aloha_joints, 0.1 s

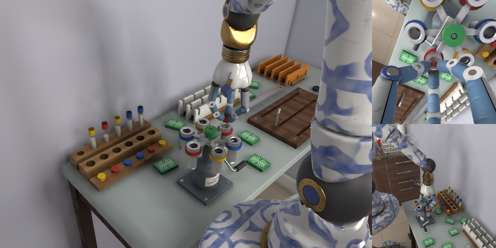R joints 17 9 -11 123 2 48 -28, 375 -159 203, 0 -1 -100, 100 -1 0, 12, tips 0 -15 146, 12 6 146, -11 6 146. Torso joints 534. Base. Camera -12 408 653, 55 -60 -58, -71 -70 5
[0.293, 0.151, -0.183, 2.150, 0.031, 0.841, -0.480, 0.08, 0.000, -0.015, 0.146, 0.012, 0.006, 0.146, -0.011, 0.006, 0.146, 0.534, 0.000, 0.000, 0.000]

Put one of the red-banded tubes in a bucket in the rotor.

[0.293, 0.150, -0.183, 2.151, 0.031, 0.840, -0.480, 0.08, 0.000, -0.016, 0.146, 0.013, 0.006, 0.147, -0.012, 0.006, 0.147, 0.534, 0.000, 0.000, 0.000]
